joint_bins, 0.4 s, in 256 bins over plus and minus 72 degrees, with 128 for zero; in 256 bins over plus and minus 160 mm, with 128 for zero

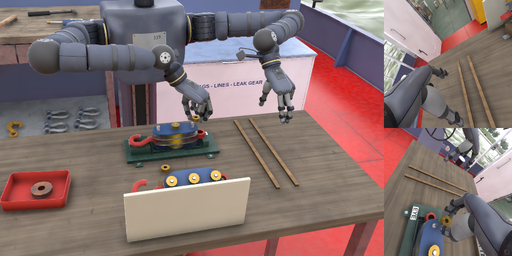R joints 101 26 -95 114 -101 53 -146, 439 58 121, 0 0 -100, 48 88 0, 18, tips 15 30 124, 24 62 125, 6 64 125, -10 43 56, -22 42 51. L joints 106 69 -98 122 65 -75 64, 511 291 143, 2 0 -100, -99 -13 -2, 96, tips 16 12 123, 24 -106 124, 7 -106 126, -10 -40 66, -21 -39 60. Torso joints 639. Base. Camera 1387 -341 734, -78 32 -54, 35 93 4

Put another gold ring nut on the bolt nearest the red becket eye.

128 128 128 128 128 128 128 9 128 128 128 128 128 128 128 128 128 128 128 128 128 128 128 128 128 128 128 128 128 128 255 128 128 128 128 128 128 128 128 128 128 128 128 128 128 128 128 128 128 128
